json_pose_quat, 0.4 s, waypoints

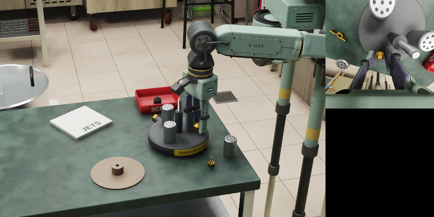R 528 343 55, 0 0 -100, 46 -89 0, 29. Base. Camera 784 1562 803, -11 -86 -49, -99 13 0
{"arm": {"position": [0.528, 0.343, 0.055], "rotation": [0.000, 0.971, 0.238, 0.001], "gripper": 0.029}, "base": [0.000, 0.000, 0.000]}

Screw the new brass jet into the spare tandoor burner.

{"arm": {"rotation": [0.000, 0.774, 0.634, 0.001]}}
